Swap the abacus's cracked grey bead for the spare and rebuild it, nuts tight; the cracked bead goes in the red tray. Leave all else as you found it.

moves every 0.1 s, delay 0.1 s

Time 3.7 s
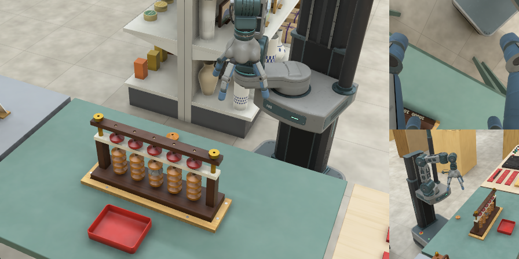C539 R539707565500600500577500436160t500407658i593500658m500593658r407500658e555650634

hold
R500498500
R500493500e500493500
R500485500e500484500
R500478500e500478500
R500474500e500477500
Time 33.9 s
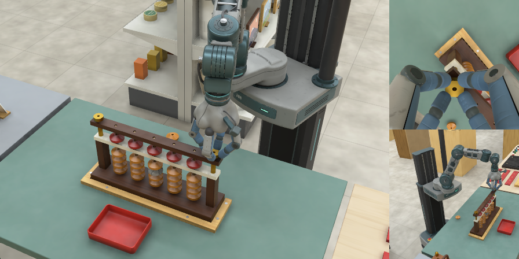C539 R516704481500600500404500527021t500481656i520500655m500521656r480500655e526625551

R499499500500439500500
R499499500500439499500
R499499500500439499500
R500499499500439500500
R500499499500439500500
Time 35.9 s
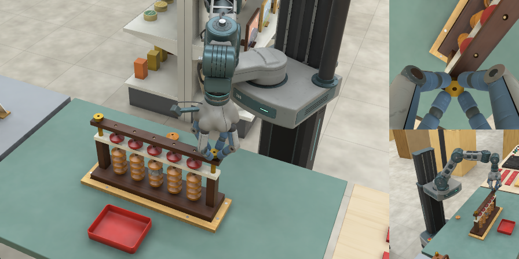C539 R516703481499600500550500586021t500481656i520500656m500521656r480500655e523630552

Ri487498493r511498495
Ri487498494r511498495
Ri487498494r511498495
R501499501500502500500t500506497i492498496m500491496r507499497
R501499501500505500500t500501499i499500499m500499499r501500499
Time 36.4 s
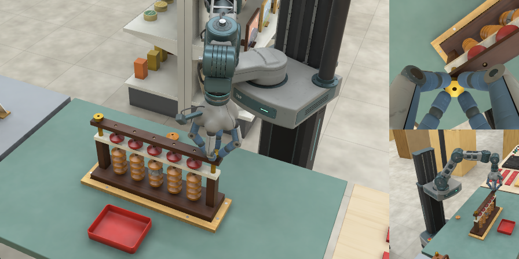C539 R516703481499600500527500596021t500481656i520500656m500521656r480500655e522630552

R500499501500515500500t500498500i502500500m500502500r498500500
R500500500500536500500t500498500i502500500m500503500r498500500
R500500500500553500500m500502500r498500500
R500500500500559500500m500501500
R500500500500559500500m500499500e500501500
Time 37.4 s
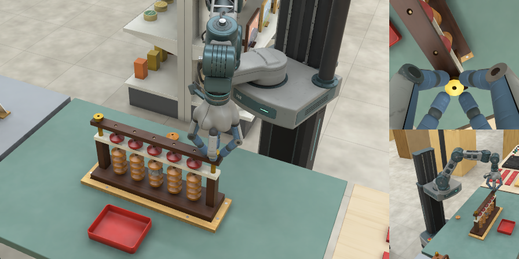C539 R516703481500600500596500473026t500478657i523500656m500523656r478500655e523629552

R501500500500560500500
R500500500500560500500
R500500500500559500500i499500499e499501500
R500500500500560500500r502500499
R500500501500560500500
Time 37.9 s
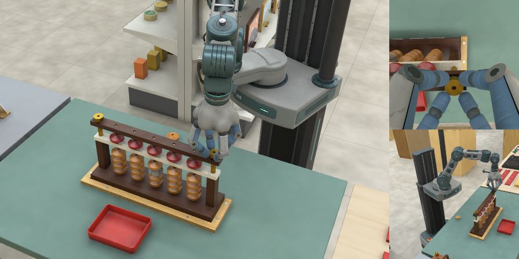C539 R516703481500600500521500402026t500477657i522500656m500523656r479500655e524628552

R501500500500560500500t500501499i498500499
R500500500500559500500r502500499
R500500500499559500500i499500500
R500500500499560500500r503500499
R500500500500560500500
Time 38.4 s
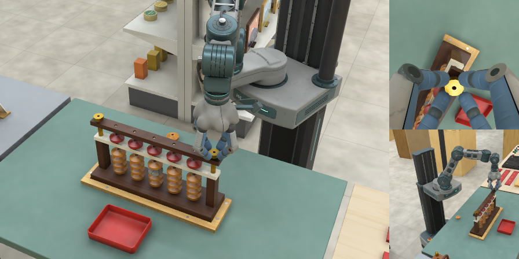C539 R516703481500600500423500437026t500478656i522500655m500523656r479500655e525627552

R500500500500560500500t500500501
R500500500500560500500
R500500500500560500500
R500500499500560500500t500501500e501499500
R500501500500560500500r503500498
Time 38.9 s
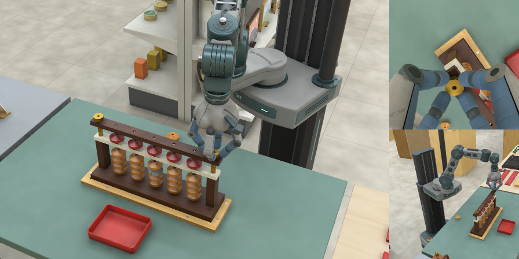C539 R516703481500600500408500540026t500478657i522500656m500523656r479500655e527625551

R500500500500560500500
R500500500500551500500
R500500500500528501500t500500499
R499500500500509501500i498500499
R500501500500501500500
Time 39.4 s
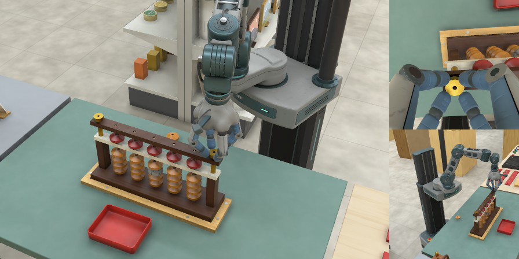C539 R516703481500600500474500597026t500478657i522500656m500523656r480500654e528624551

hold
Rr502500500
R500500500500499500500t500502501i503500501m500503501r494500503
R499500500500497500500r493500503
R499500500500496500500t500503501i503500502
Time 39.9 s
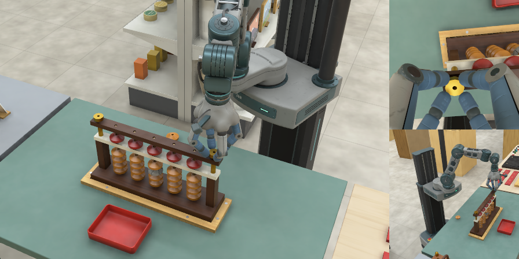C539 R516703481500600500475500597026t500478656i523500656m500523656r479500655e528624551

R500500500500495500500t500501499i497500499m500496499r503500499
R500500501500487500500t500505497i489500496m500488496r511500496
R500501501500467500500t500509494i483500492m500482492r518500492
R500500500500449500500t500508496i488500495m500487494r513500495
R500500500500441500500t500509496i489500495m500488494r511500495
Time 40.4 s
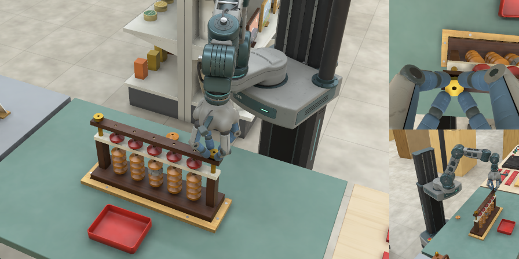C539 R516703481500600500451500587021t500480656i520500655m500520656r480500655e527624551

R500500500500440500500t500506498i491500496m500490496r508500497
R500501500500440500500t500501500i499500499m500498499r501500500e494505501
R500504500500440500500t500499501i502500501m500501501r498500501
R500504500500440500500i500500501m500500501r499500501
R499504500501440500500t500500501i499500500m500498500r501500500
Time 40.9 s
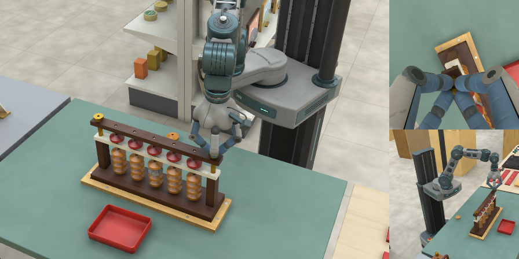C539 R516702481500600499400500497011t500485654i515500653m500515653r486500653e525626552

R500504499501440500500t500501500i497500499m500497499r502500500
R500504499501440500500t500502499i496500498m500496498r503500499
R500504499500440500500i495500498m500495498r504500498
R500504499500440500500t500503498i495500497m500494497r505500497
R500504499500440500500t500504498i494500497m500493496r506500497
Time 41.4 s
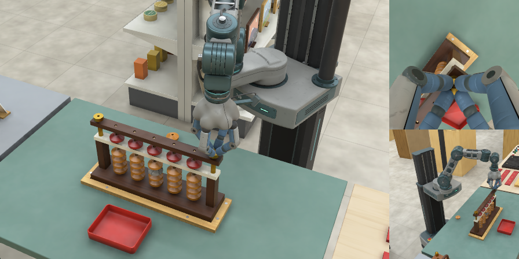C539 R516702481500600500457500410010t500485654i514500653m500515653r486500653e524627552

R500504499501440500500t500504498i492500496m500492496r507500496
R500504499501440500500r508500496
R500504499500440500500e497505500
R500504500500440500500e497505501
R500504500500440500500e498504500
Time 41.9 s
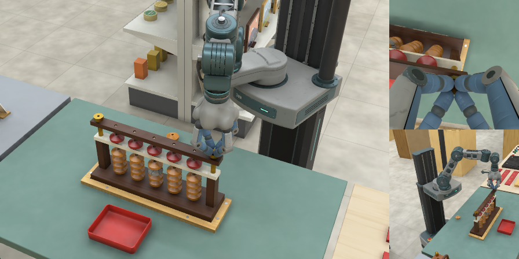C539 R516702481500600500560500420009t500486653i514500653m500514653r486500653e523628552

R501504499500440500500e498504500
R501504500500440500500
R501504500500440500500
R501504500500440501500
R501503500500440501500
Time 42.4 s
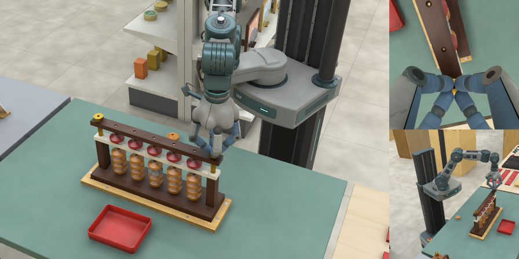C539 R516702481500600500599500517009t500486653i514500653m500514653r486500653e522630553

R500503500501440500500
R500502500501440500500
R500501500500449500500
R500501500500472500500
R500501500500491500500
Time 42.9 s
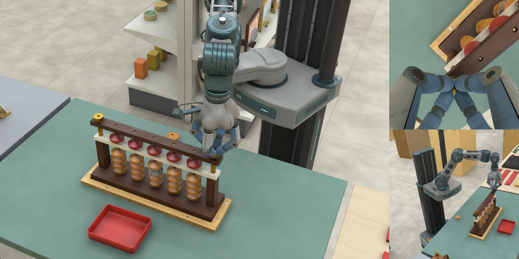C539 R516702481500600500534500594009t500486653i514500653m500514653r486500653e523630553

hold
hold
R501494500500506500500
R504487499500513500500
R513482494499528500500m500492496
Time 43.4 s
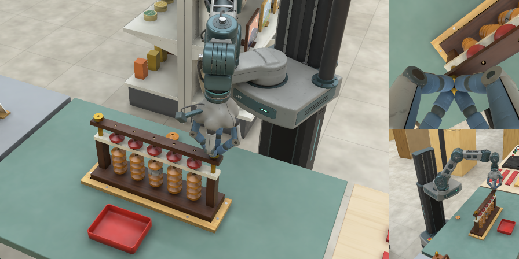C539 R516702481500600501529500596009t500486653i514500653m500514653r486500653e523630553

R524486489500542500500t500503499i494500497m500494497r506500497
R530493485500548500500t500495505i506500506m500506506r494500506
R521498490500532500500t500496505
R507500497t500497504i504500505m500504505r495500505
Rt500503501i499500502m500498502r501500502
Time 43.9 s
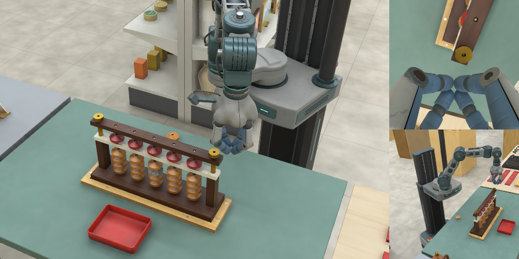C539 R527696476499600500580500561011t500485656i514500656m500515656r486500656e528629548

Rt500505500i496500500m500495500r504500500
Rt500505500i495500500m500494500r505500500
R500500500500500500500t500505500i495500500m500494500r505500500
Rt500505500i495500500m500494500r505500500
R500500500500504500500t500491499i507500499m500508499r493500499
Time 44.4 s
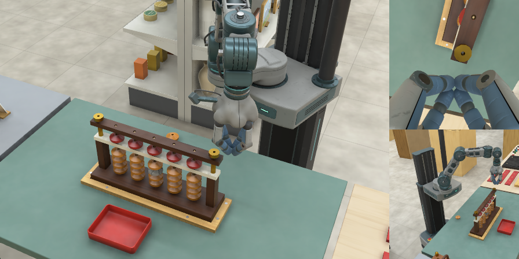C539 R526696476500600500581500559004t500489658i513500658m500512658r487500658e528629548

R499500501500515500500t500481499i517500499m500518499r483500499
R498500502500528500500t500482499
R497500502500540500500
R496500501500547500500
R496499501500550500500
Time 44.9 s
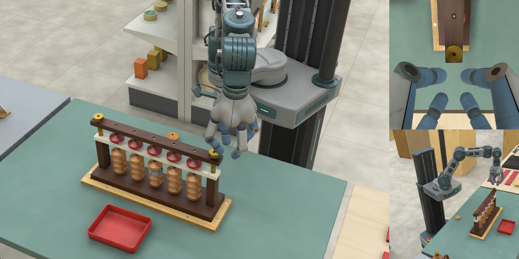C539 R526696476500600500597500526037t500471657i527500658m500527658r472500657e528629549

R496500502500551500500
R496500503500551500500
R496500502500551500500
R496500502500551500500
R496500502500551500500
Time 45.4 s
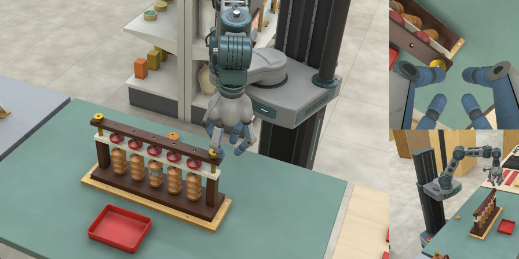C539 R524696477500600500578500438040t500470657i529500658m500529658r471500657e528627549

R496500502500551500500
R496500502500551500500e498500501
R496499502500551500500e497500502
R495499502500551500500
R496500502500551500500
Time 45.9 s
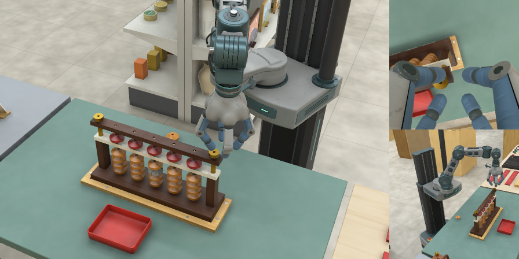C539 R522696478500600500506500400040t500470657i529500658m500529658r471500657e527627550

R497501501500551500500
R496500502499551500500
R496500502499551500500
R496501502500550500500
R496501502500550500500
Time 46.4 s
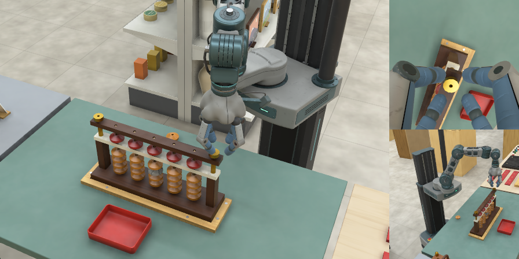C539 R519696479500600500417500444040t500470657i529500658m500529658r471500657e528625551

R496502502500551500500
R497502502500551500500
R497502502500551500500
R497502502500551500500
R498503502500551500500e500500501
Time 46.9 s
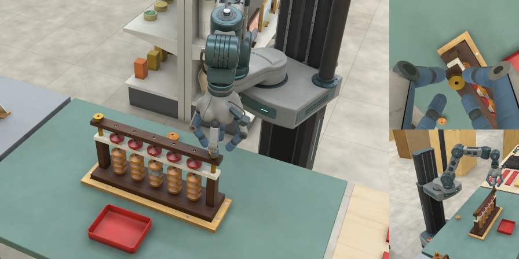C539 R517697480500600500406500533040t500470657i529500658m500529658r471500657e529624551

R498503501500551500500
R498504501500551500500
R499504500500548500500
R500505500500538501500
R499507501500526501500
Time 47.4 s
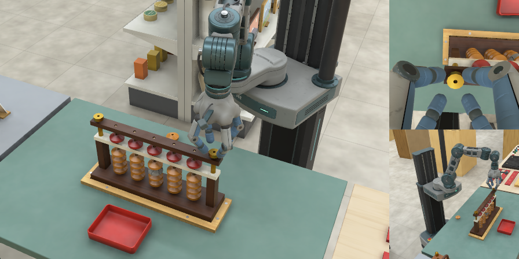C539 R517699481500600500469500595040t500470657i529500658m500529658r471500657e530623551

R499511501500513500500
R499513500500504500500
hold
R501502500
hold
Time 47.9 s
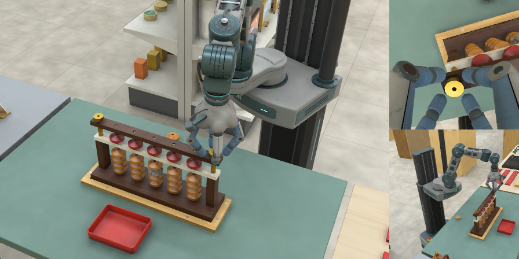C539 R516703481500600500493500600040t500470657i529500658m500529658r471500657e530623550

hold
Rt500505500i495500500m500494500r505500500
R499500500500499500500
R499500500500498500500t500505500i495500500m500494500r505500500
R500500500500497500500t500505500i495500500m500494500r505500500
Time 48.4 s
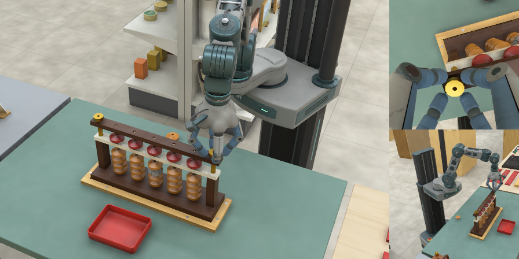C539 R516703481500600500492500600031t500475658i526500658m500525658r474500658e530623550

R500500500500496500500t500505500i495500500m500494500r505500500
R500500500500492500500t500505500i495500500m500498499r505500500
R500500500500472500500t500501500i500500499r505500500
R500500500500452500500t500503498i494500497m500492496r505500497
R500500501500442500500t500507496i487500494m500484493r511500494
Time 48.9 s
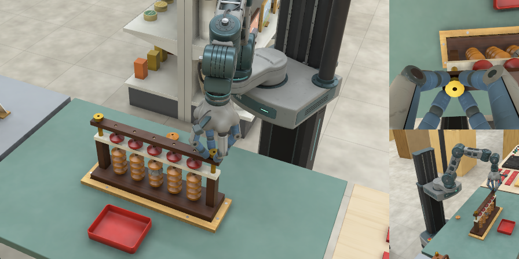C539 R516704481500600500463500593024t500479658i522500658m500522658r479500658e530623550

R500500500500439500500t500512494i481500491m500479491r516500491
R500499500500439499500m500480491r516500492e492504502
R500499500500439499500r516500492
R500499500500439500500
R500499500500439500500
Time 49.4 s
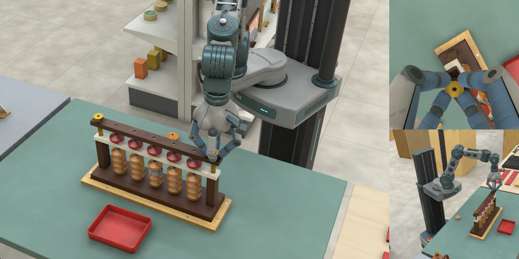C539 R516704481500600500402500520020t500480657i520500657m500520658r481500657e527625551

R500499500500439500500m500481490
R500499500500439500500
R501499500500439500500
R501499500500439500500
R501499500501439500500
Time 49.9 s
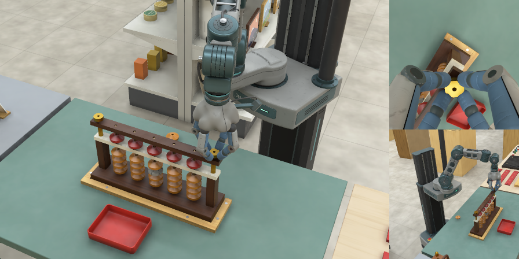C539 R516704481500600500448499414020t500480657i520500657m500520658r481500657e526626552

R501499500501439500500
R501499500501439500500
R501499500500439500500e495505501
R501499500500439500500
R501499500500439500500
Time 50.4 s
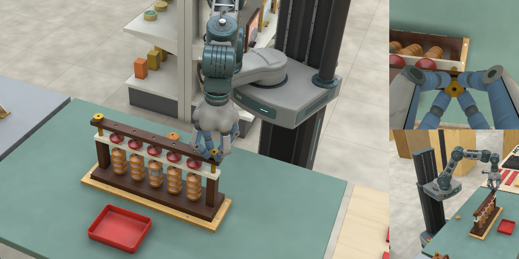C539 R516704481500600500554500416020t500480657i520500657m500520658r481500657e524627552

R501499500500439500500
R501499500500439500500
R501499500500439500500
R501499501500439500500
R500499501500439500500
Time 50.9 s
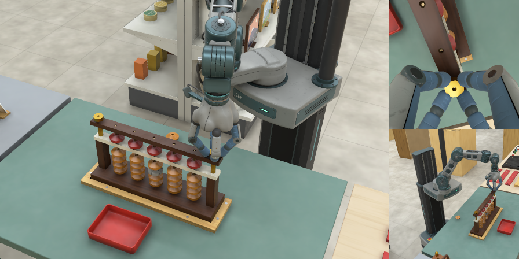C539 R516704481500600500599500512020t500480657i520500657m500519658r481500657e523628552

R500499501500439501500
R500499500500439501500
R500499500500443500500
R500499500500464500500
R500499500499486500500
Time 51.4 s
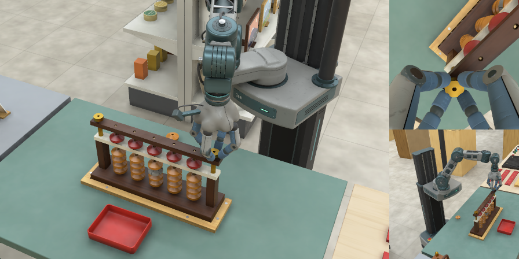C539 R516703481500600501539499592020t500480657i520500657m500520658r481500657e523629552

hold
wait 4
R500498500
hold
hold
R500498500500502500500t500505498i491500496m500490496r508500496
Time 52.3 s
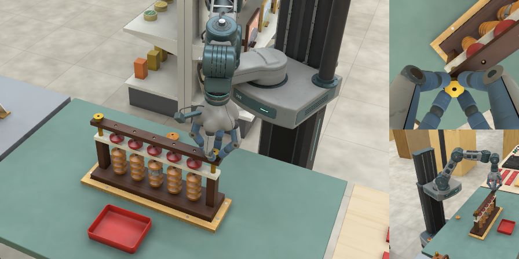C539 R516703481500600500534500594020t500480657i520500657m500520658r481500657e523629552

R500498500500504500500t500499500i500500499m500499500r501500500
R500499500500505500500t500498500i502500500m500502500r498500500
R500499500500509500500t500496500i504500500m500504500r496500500
R500499500500527500500t500493500i506500500m500508499r493500500e499502501
R500500500500548500500i506500500m500508499r493500500
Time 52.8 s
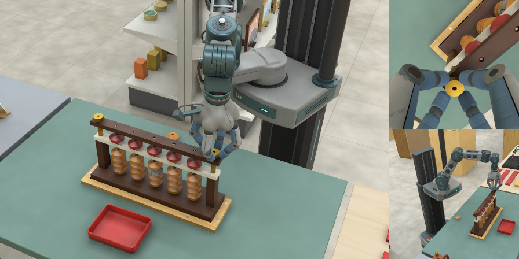C539 R516703481500600500542500591025t500478657i523500657m500522658r478500657e523629552

R500500501500559500500i504500500m500505499
R500500500500561500500m500502500
R500501500500561500500
R499500500500561500500
R500500501500560500500
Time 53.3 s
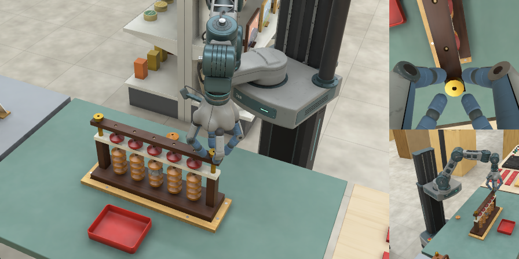C539 R516703481500600500600500502038t500472657i528500657m500529657r472500657e523628552

R500500500500561500500
R500500500500561500500
R500500500500561500500
R500500500500561500500e500500500
R500500500500561499500
